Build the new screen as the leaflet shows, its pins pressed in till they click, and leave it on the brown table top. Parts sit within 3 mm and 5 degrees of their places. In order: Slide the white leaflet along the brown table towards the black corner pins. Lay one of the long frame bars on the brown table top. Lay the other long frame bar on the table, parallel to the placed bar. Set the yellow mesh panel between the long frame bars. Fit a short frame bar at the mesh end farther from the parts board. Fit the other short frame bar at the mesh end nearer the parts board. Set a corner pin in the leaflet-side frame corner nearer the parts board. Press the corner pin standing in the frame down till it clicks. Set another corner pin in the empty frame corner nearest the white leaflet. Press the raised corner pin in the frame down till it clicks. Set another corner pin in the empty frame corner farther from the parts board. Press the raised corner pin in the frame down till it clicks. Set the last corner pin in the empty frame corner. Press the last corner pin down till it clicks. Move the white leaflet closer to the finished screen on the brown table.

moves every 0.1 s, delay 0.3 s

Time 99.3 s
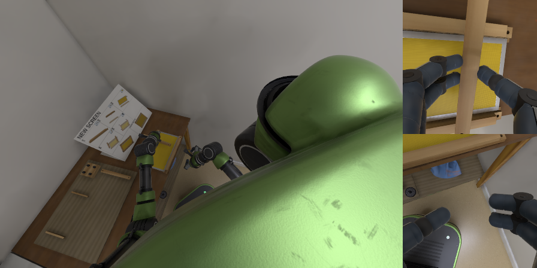C562 R484693317463582544554480582040t500471630i512528630m488528631e570640241 L430702352481594530530477592015t500516645i512484647m488483646e447651237 E463562

L516517521491500501500
L508513509495500500500
L504507503
hold
hold
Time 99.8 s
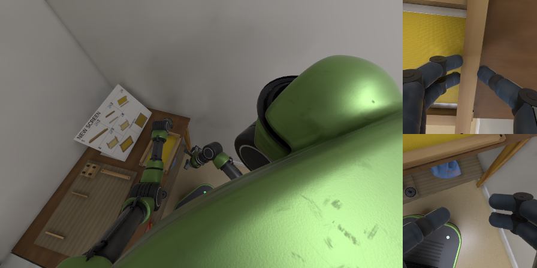C562 R484693317463582544554480582040t500471630i512528630m488528631e570640240 L441708366479597508529498596015t500516645i512484647m488483646e449641259 E463562

hold
hold
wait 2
L499499498
hold
hold
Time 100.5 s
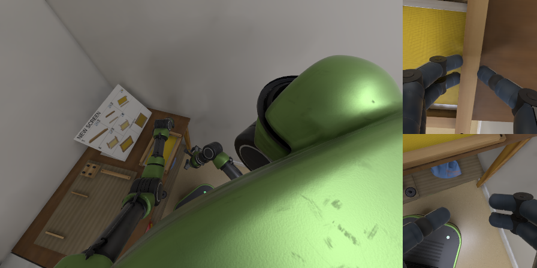C562 R484693317463582544553480582040t500471630i512528630m488528631e570640241 L442710368479597507529500596015t500516645i512484647m488483646e449639262 E463562

L499499499
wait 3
L500500499t500493498i500508497m500507497
L500501499501499501500
L500501499501498502500
L501502499
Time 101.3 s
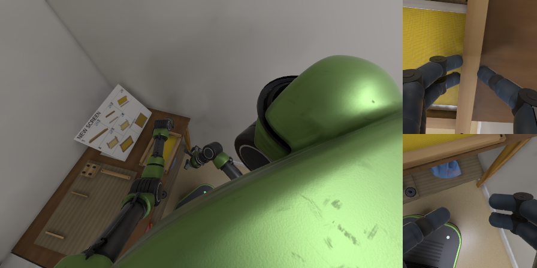C562 R484693317463582544553480582040t500471630i512528630m488528631e570640241 L441710368479597507529500596015t500516645i512484647m488483646e449639262 E463562

L501501500500498502500
L501502500500499502500
L500505499500499502500
L500509498501500502500
L501508498
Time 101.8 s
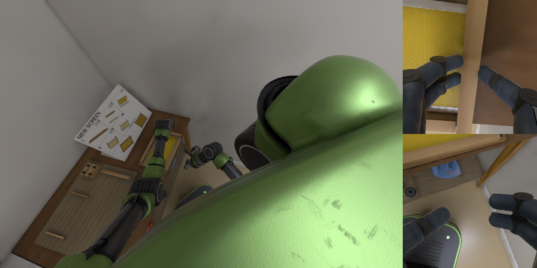C562 R484693317463582544553480582040t500471630i512528630m488528631e570640241 L441711368476597507526500596016t500517645i512484647m488484646e450639263 E463562

hold
L501502498500500500500
L501501499499500499500
L500501499499500498500
hold
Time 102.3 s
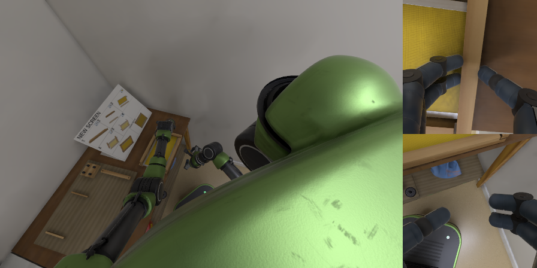C562 R484693317463582544553480582040t500471630i512528630m488528631e570640241 L442714368474596507526500597016t500517645i512484647m488484646e451639263 E463562

L499500499500500498500
L499500499500500498500
L499500499500500498500
L499500498
L499500498
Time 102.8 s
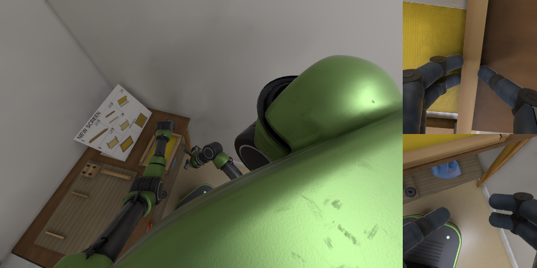C562 R484693317463582544553480582040t500471630i512528630m488528631e570640241 L442714368476597506526500597016t500517645i512484647m488484646e450638263 E463562

hold
hold
hold
L500499498500501500500
hold
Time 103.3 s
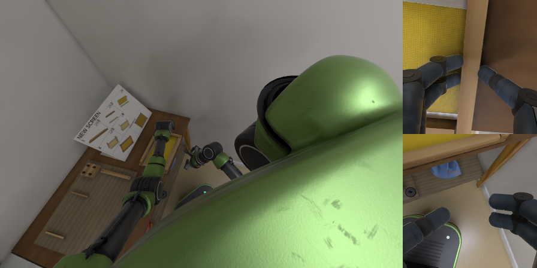C562 R484693317463582544553480582040t500471630i512528630m488528631e570640241 L441715368478597506526500597016t500517645i512484647m488484646e450639264 E463562

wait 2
Lt500494498i500506498m500504499
Lt500498499i500502499m500501499
Lt500501500i500499500m500499500
Lt500502500i500498500m500498500
Lt500503500i500497500m500497500
Lt500504500i500496500m500496500
Lt500505500i500494500m500496500
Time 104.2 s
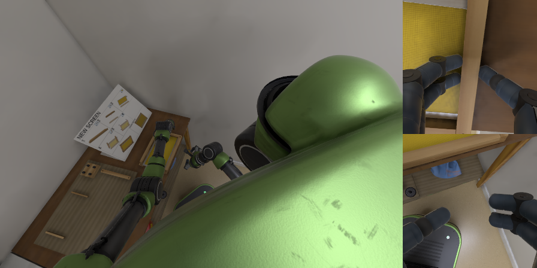C562 R484693317463582544553480582040t500471630i512528630m488528631e570640241 L441715367478597506527500596019t500519646i512483647m488483646e450639263 E463562

Lm500496500
hold
hold
L500498498
L500492498
L499485498
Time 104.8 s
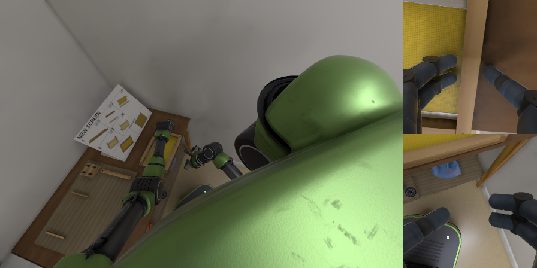C562 R484693317463582544553480582040t500471630i512528630m488528631e570640241 L441715367478597506527500596030t500524646i512477647m488477646e450639263 E463562

L494478494503500499500
L489475488507501499500
L481477479512501498500
L476481473516502498500
L472486469519502497500
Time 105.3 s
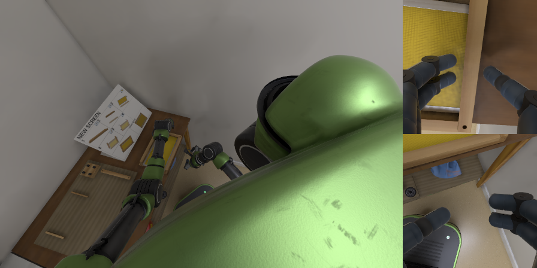C562 R484693317463582544553480582040t500471630i512528630m488528631e570640241 L440710366478597508527498596031t500524646i512476647m488477646e449640261 E463562

L469489467521502497500
L465490463521501497500
L461491459521501498500
L457492455518501500500
L454494453515500502500
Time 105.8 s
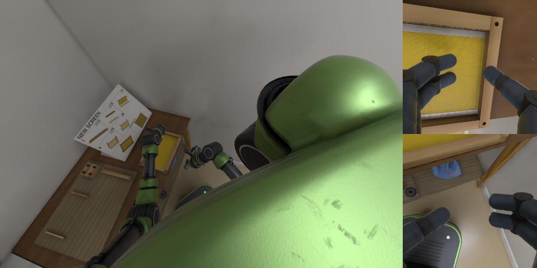C562 R484693317463582544553480582040t500471630i512528630m488528631e570640241 L430703356483593532529474592031t500524646i512476647m488477646e447650239 E463562

L453496453510499503500
L453498453506498504500
L454499454502498505500
L455500454498497506500
L455502455494497505500
